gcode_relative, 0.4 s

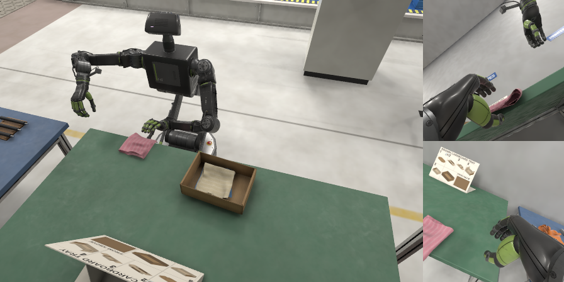R 524 -222 156, 20 31 -93, 98 1 21, 38, tips 15 20 124, 21 74 125, 4 73 125, -12 74 122, -28 75 109. L 454 16 -3, 100 -7 -6, -6 0 -100, 56, tips 15 -11 124, 21 -83 125, 4 -83 126, -12 -82 122, -27 -85 109. Base. Camera 1288 680 1014, -64 -22 -73, -31 95 -2

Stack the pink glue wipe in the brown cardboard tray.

T1 G91 G1 X0.0 Y0.0 Z0.0 A0.0 B0.0 C0.0 S38.3
T2 G91 G1 X9.4 Y0.0 Z-0.2 A-0.4 B-0.2 C0.0 S56.7
